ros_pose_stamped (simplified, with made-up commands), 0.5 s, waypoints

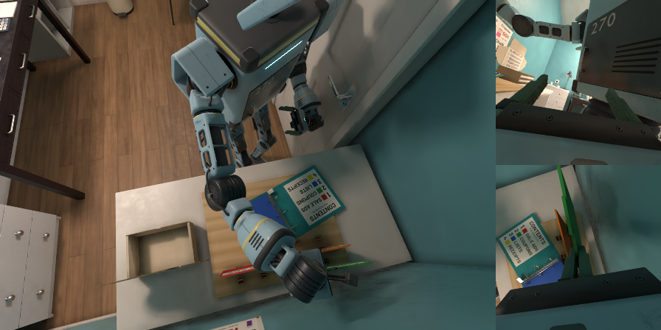R 642 -363 1084, 33 36 -87, 81 -59 6, 4. L 170 34 920, -41 -77 50, -84 53 13, 110. Base. Camera 445 -497 1795, -25 27 -93, 70 72 2
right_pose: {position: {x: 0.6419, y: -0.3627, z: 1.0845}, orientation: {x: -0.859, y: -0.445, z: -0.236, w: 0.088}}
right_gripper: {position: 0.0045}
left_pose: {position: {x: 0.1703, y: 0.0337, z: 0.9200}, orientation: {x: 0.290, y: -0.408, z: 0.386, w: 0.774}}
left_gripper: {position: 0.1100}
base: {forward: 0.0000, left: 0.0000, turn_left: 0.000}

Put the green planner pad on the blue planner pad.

right_pose: {position: {x: 0.5833, y: -0.3739, z: 1.1523}, orientation: {x: -0.870, y: -0.352, z: -0.297, w: 0.175}}
right_gripper: {position: 0.0000}
left_pose: {position: {x: 0.1708, y: 0.0341, z: 0.9205}, orientation: {x: 0.291, y: -0.410, z: 0.386, w: 0.773}}
base: {forward: 0.0003, left: 0.0004, turn_left: 0.001}
